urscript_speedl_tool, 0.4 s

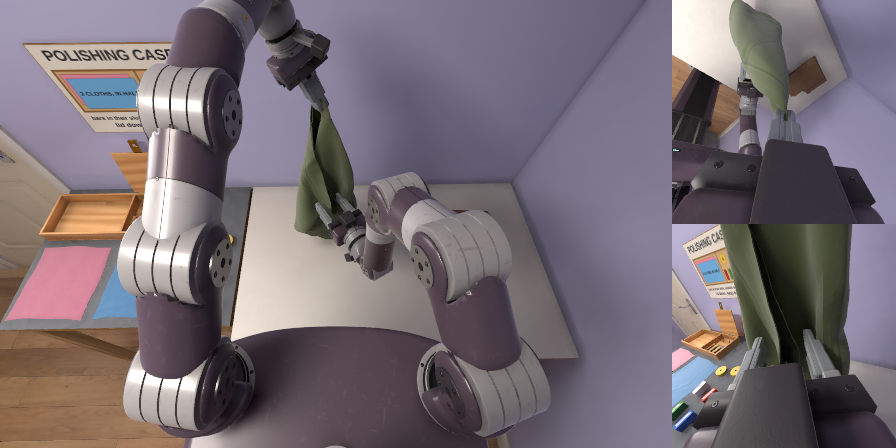R -18 720 515, -52 8 85, 86 -1 52, 54. L -34 426 560, 38 92 -1, 73 -30 61, 3. Base. Head 0 58. Camera 1850, 0 85 53, 100 0 0

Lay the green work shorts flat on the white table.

speedl(in_tool([-0.001, 0.001, 0.006, 0.00, 0.00, 0.00]), a=5) # right
rq_move(108) # right
speedl(in_tool([0.000, 0.000, 0.000, 0.00, 0.00, 0.00]), a=5) # left
rq_move(255) # left
set_base([0.000, 0.000, 0.000])
set_head([0.00, 0.00])
